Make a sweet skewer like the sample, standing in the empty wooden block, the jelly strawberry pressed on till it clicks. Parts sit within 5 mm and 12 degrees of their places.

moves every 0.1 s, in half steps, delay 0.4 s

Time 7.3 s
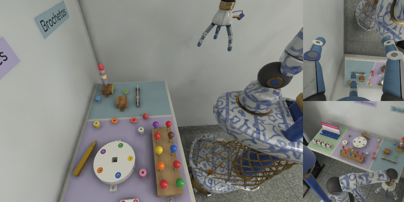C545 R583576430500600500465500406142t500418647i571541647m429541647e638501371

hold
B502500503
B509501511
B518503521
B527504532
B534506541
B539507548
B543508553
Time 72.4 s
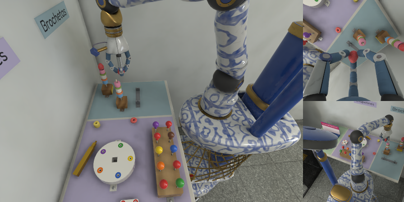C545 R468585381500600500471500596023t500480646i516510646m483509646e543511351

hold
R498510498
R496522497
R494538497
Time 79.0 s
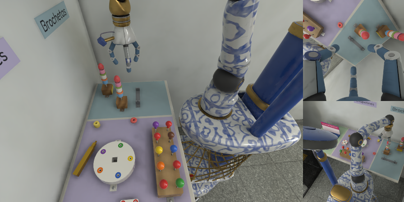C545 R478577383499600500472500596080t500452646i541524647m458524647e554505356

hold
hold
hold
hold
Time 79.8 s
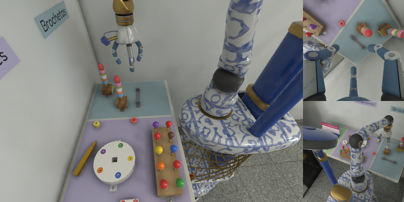C545 R480577383500600500472500596080t500452646i541524647m458524647e557505357

hold
hold
hold
hold
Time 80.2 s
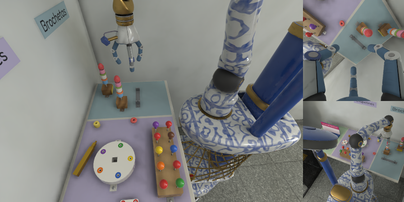C545 R480577383500600500472500596080t500452646i541524647m458524647e557505357

done
